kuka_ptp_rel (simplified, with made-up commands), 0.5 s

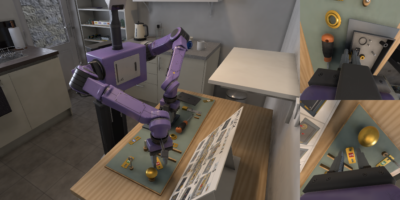R joints 112 33 44 71 -37 -79 -105, 610 -279 42, 0 0 -100, -47 -88 0, 39. L joints 121 3 50 93 -36 -67 7, 463 -19 48, 0 0 -100, -98 -20 0, 13. Torso joints 735. Base. Camera 983 -720 679, -59 63 -50, 74 67 -3

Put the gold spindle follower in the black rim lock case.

R: PTP_REL {A1 0.12, A2 -0.05, A3 0.00, A4 0.06, A5 0.05, A6 -0.11, A7 0.12}
L: PTP_REL {A1 8.34, A2 9.69, A3 -0.97, A4 14.30, A5 -1.12, A6 1.08, A7 0.35}
L: GRIP(30.2)
